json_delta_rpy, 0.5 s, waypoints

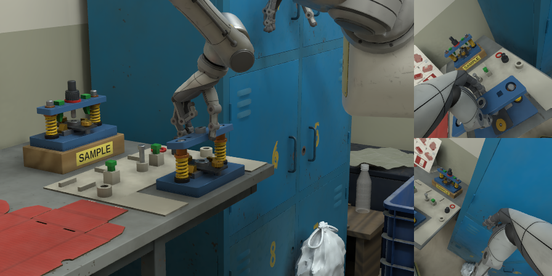R 288 -456 312, -11 12 -99, 94 -31 -14, 104, tips 9 -10 133, 25 112 135, 7 113 135, -11 113 131. L 436 -97 105, -14 4 -99, -93 33 14, 42, tips 14 -21 134, 27 -79 136, 7 -80 136, -11 -47 60. Camera 89 1317 466, 22 -94 -25, -97 -23 -1

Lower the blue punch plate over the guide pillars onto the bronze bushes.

{"right": {"position": {"x": -0.4, "y": 0.2, "z": 0.1}}, "left": {"position": {"x": -0.1, "y": 0.0, "z": -1.8}, "rotation": {"roll": -2.7, "pitch": -6.5, "yaw": 0.2}, "grip": 0.26, "thumb": {"thumb_x": 1.0, "thumb_y": -29.0, "thumb_z": -8.0}, "index": {"index_x": -2.7, "index_y": 15.3, "index_z": -3.3}, "middle": {"middle_x": -0.6, "middle_y": 14.5, "middle_z": -4.5}, "ring": {"ring_x": 0.0, "ring_y": -0.1, "ring_z": 0.0}}}
